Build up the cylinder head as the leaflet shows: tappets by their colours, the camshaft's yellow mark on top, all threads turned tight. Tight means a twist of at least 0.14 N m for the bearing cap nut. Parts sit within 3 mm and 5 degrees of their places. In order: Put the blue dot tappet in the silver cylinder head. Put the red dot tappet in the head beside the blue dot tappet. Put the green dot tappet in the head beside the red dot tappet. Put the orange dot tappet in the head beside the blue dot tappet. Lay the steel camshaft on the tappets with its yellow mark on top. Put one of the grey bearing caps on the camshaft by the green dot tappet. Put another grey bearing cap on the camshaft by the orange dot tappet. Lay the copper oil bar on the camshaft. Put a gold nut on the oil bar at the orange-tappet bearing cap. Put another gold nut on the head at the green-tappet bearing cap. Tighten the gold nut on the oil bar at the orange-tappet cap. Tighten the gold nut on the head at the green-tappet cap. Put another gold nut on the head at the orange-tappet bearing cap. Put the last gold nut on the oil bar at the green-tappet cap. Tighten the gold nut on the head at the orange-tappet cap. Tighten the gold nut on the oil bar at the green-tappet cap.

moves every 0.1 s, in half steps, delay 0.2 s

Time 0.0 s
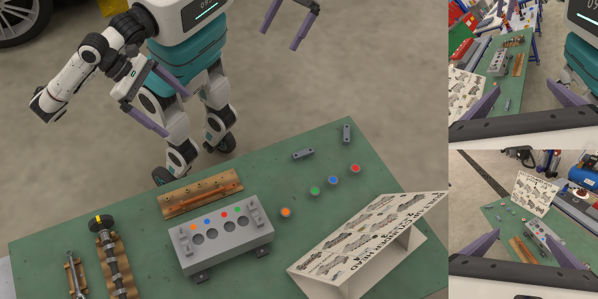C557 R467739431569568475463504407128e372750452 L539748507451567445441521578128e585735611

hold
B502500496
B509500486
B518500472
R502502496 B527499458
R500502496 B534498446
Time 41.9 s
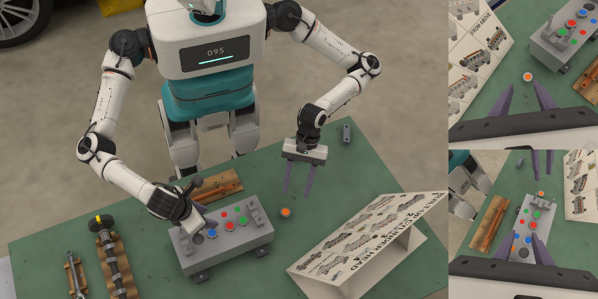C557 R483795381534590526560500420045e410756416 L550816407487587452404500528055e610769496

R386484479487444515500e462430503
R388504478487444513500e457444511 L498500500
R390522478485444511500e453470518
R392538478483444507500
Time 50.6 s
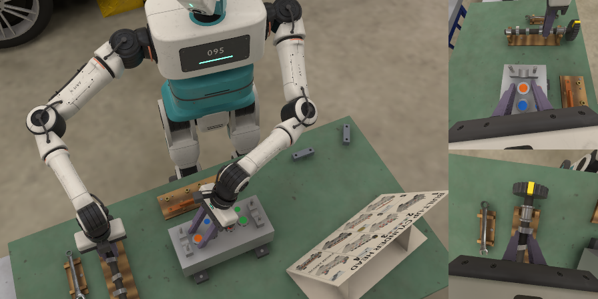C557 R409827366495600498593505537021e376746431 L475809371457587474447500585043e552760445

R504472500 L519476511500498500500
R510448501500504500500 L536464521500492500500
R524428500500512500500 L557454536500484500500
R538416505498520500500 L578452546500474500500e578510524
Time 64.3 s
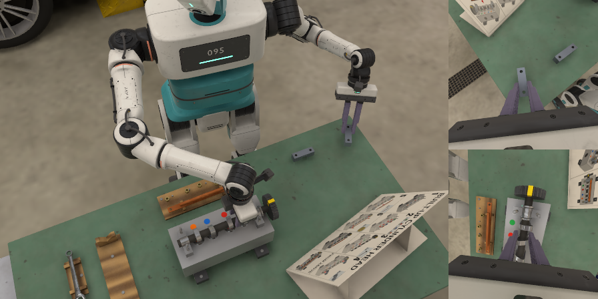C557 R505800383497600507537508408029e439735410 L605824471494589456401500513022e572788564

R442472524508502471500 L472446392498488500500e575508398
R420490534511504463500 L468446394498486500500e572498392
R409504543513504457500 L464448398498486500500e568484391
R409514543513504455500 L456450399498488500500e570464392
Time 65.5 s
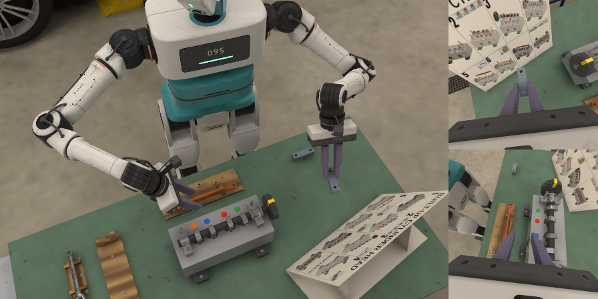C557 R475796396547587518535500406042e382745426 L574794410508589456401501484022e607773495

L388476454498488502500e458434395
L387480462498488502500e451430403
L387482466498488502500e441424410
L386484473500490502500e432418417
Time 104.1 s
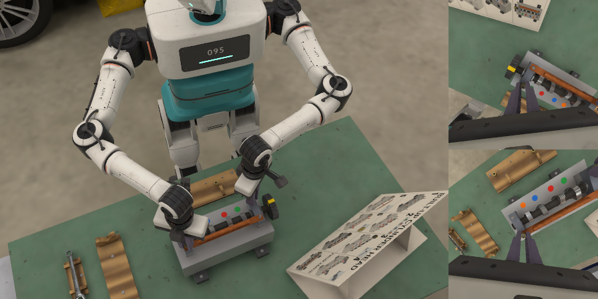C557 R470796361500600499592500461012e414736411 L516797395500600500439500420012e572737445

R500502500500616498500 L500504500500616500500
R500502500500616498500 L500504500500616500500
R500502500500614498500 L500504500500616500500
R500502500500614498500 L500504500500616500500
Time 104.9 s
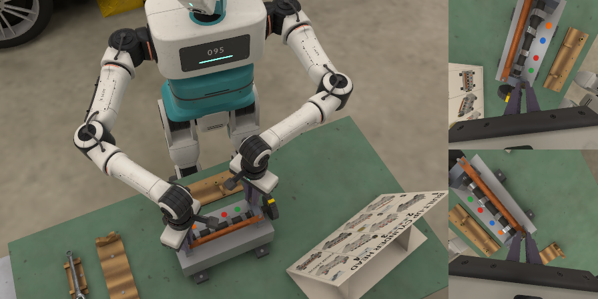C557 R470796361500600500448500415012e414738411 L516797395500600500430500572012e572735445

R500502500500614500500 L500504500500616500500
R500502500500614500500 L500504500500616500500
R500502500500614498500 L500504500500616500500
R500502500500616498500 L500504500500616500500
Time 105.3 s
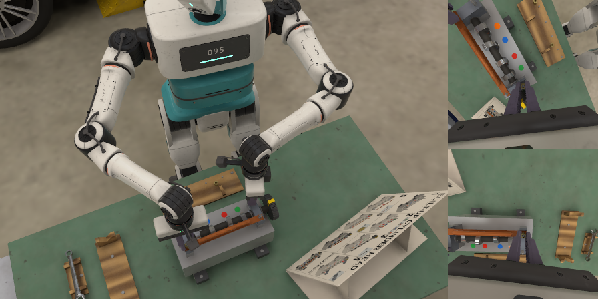C557 R470796361500600500401500484012e414739411 L516797395500600500509500600012e573734445

R500502500500616498500 L500504500500616500500
R500502500500614498500 L500504500500616500500
R500502500500614498500 L500504500500616500500
R500502500500616498500 L500504500500616500500
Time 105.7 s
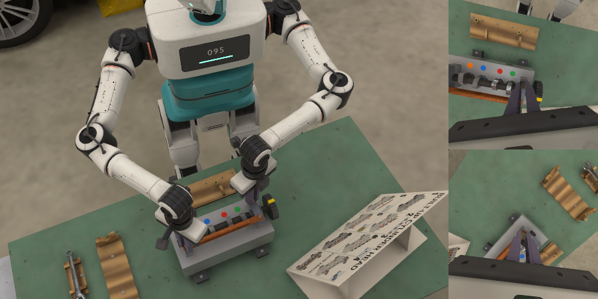C557 R470796361500600499417501556012e415741411 L516797395500600500575500567012e573734445

R500502500500616498500 L500504500500616500500
R500502500500606498510 L500504500500608500510
R500502500500566500508 L500504500500568500508
R500502500500524500500 L500504500500526500500
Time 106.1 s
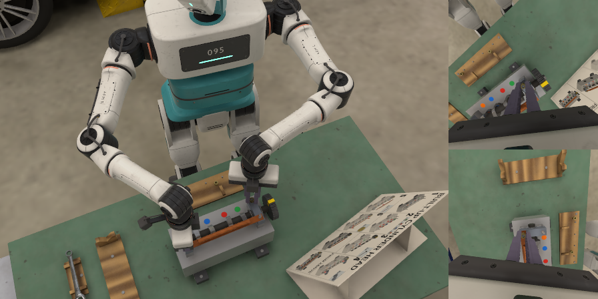C557 R470796361500600499498501600012e415742411 L516797395500600500597500477012e573733445

hold
hold
hold
R500498500500492500500 L500500500500492500500
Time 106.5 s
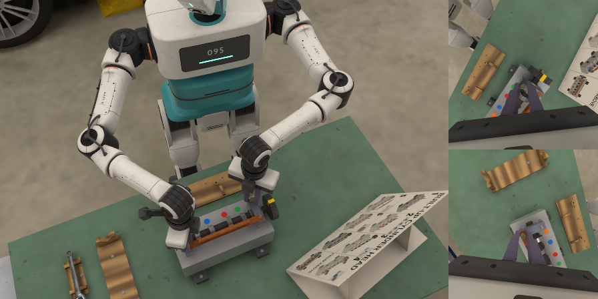C557 R470797361500600499518501598020e415743411 L516797395500600500590500457020e573733445

R500498500500452500500 L500500500500452500500
R500500500500408500500 L500500500500408500500
R500500500500388500500 L500498500500388500500
R500500500500384502500 L500500500500384500500
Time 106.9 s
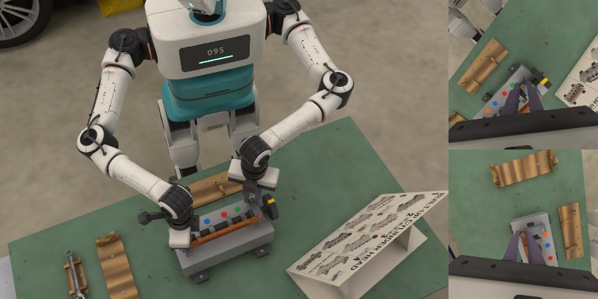C557 R470797361500600499493501600020e415742411 L516797395500600500598500481020e573733445

R500500500500384502500 L500500500500384500500
R500500500500384500500 L500500500500384500500
R500500500500384500500 L500500500500384500500
R500500500500384502500 L500500500500382500500
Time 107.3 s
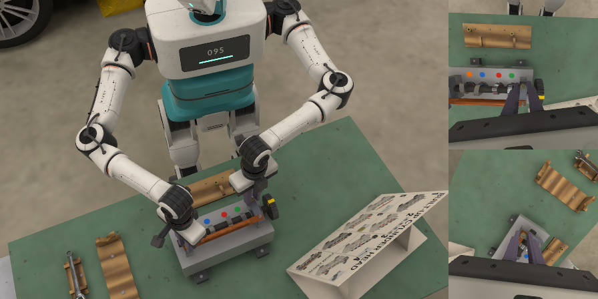C557 R470797361500600500427500568020e415741411 L516797395500600500585500553020e573734445

R500498500500382502500 L500500500500382500500
R500500500500382500500 L500500500500384500500
R500500500500384500500 L500500500500384500500e502510502
R500500500500384500500 L500500500500384500500
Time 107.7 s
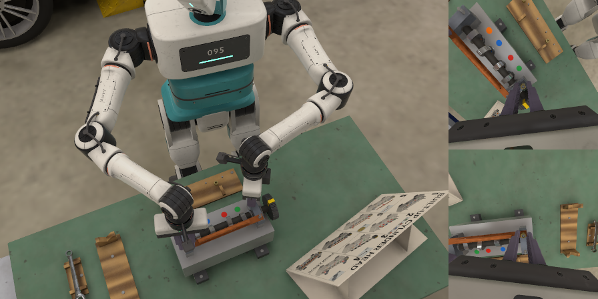C557 R470796361500600500403500476020e414739411 L516797395500600500502500600020e572734445

R500500500500384500500 L500500500500384500500
R500498498500384500500 L500498500500384500500
R500500500500384502500 L500500500500384500500
R500500500500384502500 L500500500500384500500
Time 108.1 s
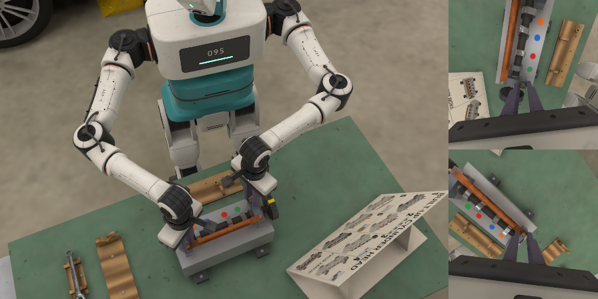C557 R470796361501600500455500411020e414738411 L516797395500600500425500566020e572735445

R500500500500384502500 L500500500500384500500
R500500500500384500500 L500500500500384500500
R500500500500384500500 L500500500500384498500
R500500500500384500500 L500500500500384498500
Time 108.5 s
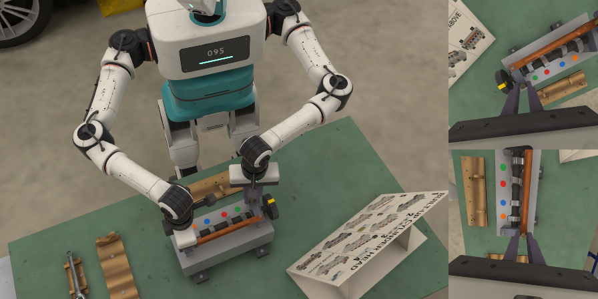C557 R470796361500600500540500408020e414737411 L516797395499600500401500485020e573736445

R500500500500382502500 L500500500500382500500
R500500500500382502500 L500500500500382500500
R502500500500384502500 L500500500500384500500
R500500500500392500480 L500500500500392500480
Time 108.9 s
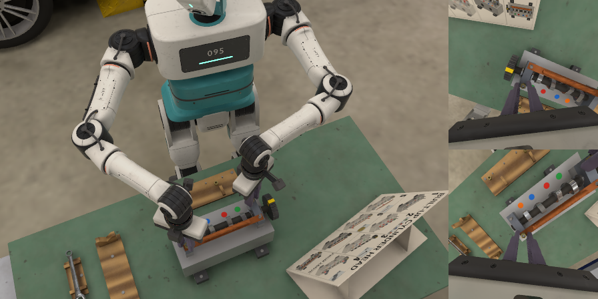C557 R470796361500600500596500472020e413736411 L516797395500600500448500414020e572737445

R500500500500432500500 L500500500500432500500
L500500500500476500500
hold
R500500500500500500500
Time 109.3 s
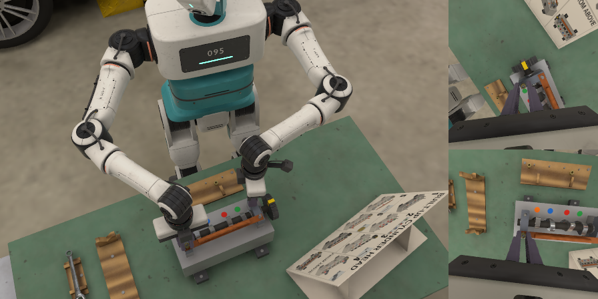C557 R470796361501600500594500533012e413736411 L516797395500600500508500400013e572737445

hold
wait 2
R500500500500548500500 L500500500500548500500
R500500500500598500500 L500500500500596500500
R500500500500616498500 L500500500500614500500
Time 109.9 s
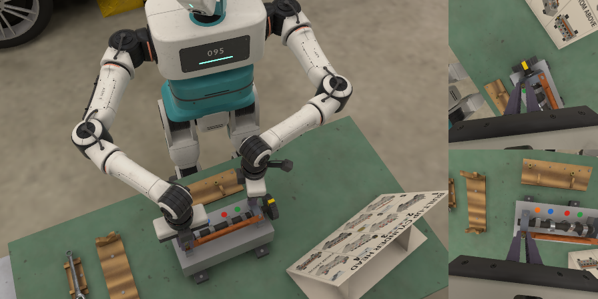C557 R470796361501600500594500534012e413736411 L516797395500600500508500400012e572737445

R500500500500616498500 L500500500500616500500
R500500500500616498500 L500500500500616500500
R500500500500616498500 L500500500500616500500
R500500500500616498500 L500500500500618500500
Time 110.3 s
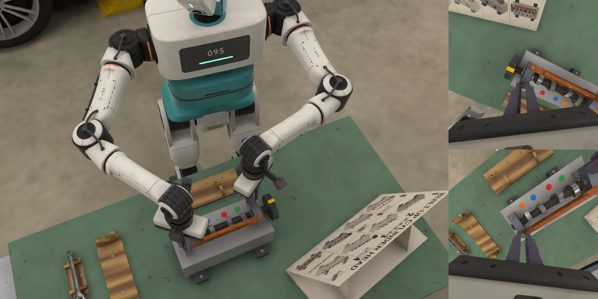C557 R470796361500600500590500457012e414736411 L516797395500600500436500424012e572736445

R500500500500616498500 L500500500500618500500
R500500500500616498500 L500500500500616500500
R500500500500616498500 L500500500500616500500
R500500500500616500500 L500500500500616500500
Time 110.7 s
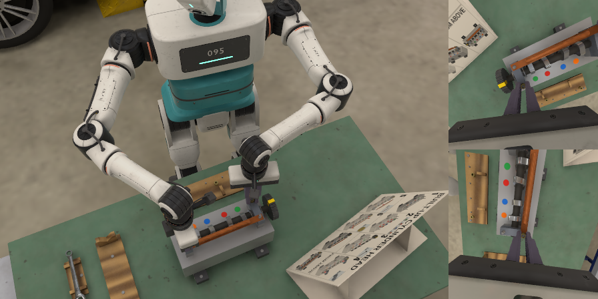C557 R470796361500600500535500406012e414737411 L516797395500600500401500490012e573736445

R500500500500618500500 L500500500500616500500
R500500500500618498500 L500500500500616500500
R500500500500616498500 L500500500500616500500
R500500500500616500500 L500500500500616500500
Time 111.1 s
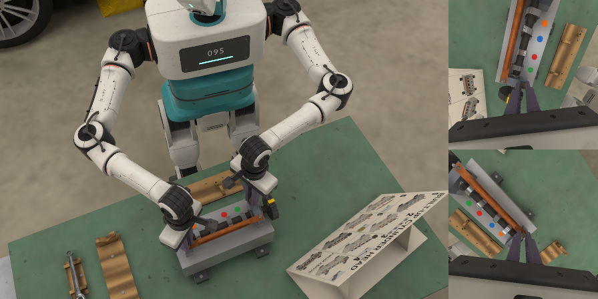C557 R470796361500600500442500419012e414738411 L516797395500600500436500577012e573735445

R500500500500616500500 L500500500500616500500
R500500500500616498500 L500500500500618500500
R500500500500616498500 L500500500500618500500
R500500500500616500500 L500500500500616500500
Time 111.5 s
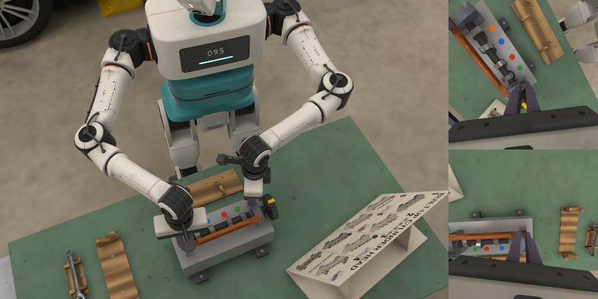C557 R470796361500600500400500492012e414739411 L516797395500600500518500598012e573734445

R500500500500618500500 L500500500500616500500
R500500500500618498500 L500500500500616500500
R500500500500616498500 L500500500500616500500
R500500500500616500500 L500500500500616500500
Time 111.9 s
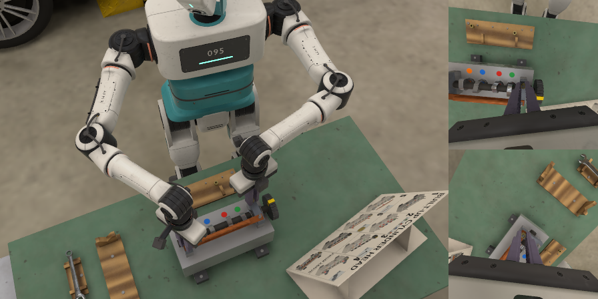C557 R470796361500600500430500572012e415740411 L516797395500600500587500549012e573734445

R500500500500608500510 L500500500500608500510
R500500500500568498508 L500500500500568500508
R500500500500524500500 L500500500500526500500
R500500500500504500500
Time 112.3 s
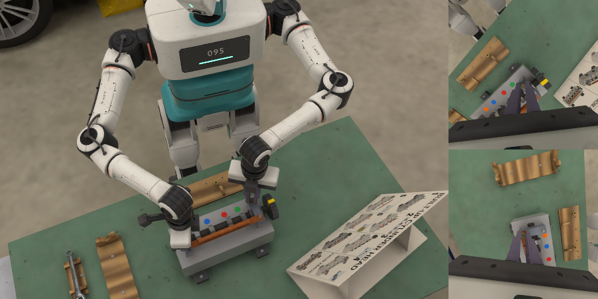C557 R470796361500600500508500600012e415742411 L516797395500600500595500468012e573734445

hold
hold
R500500500500492500500 L500500500500490500500
R500500500500452500500 L500500500500450500500
